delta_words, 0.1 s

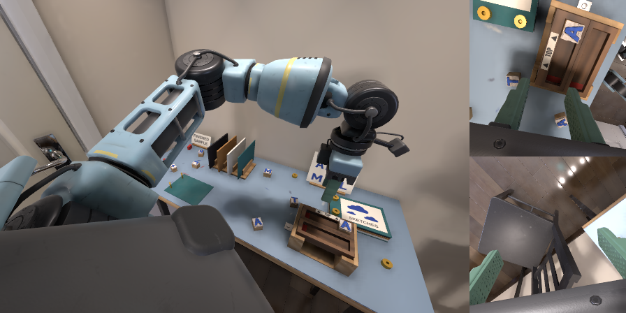R 324 130 -107, 0 100 0, -54 0 84, 110. L 226 298 287, 1 100 1, -43 1 -90, 41. Base. Head 57 35. Camera 454, 0 57 82, 100 0 0

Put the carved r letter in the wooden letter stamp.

R right 0 L left 36 up 15 away 34 ccw 2 B500500500 E499500
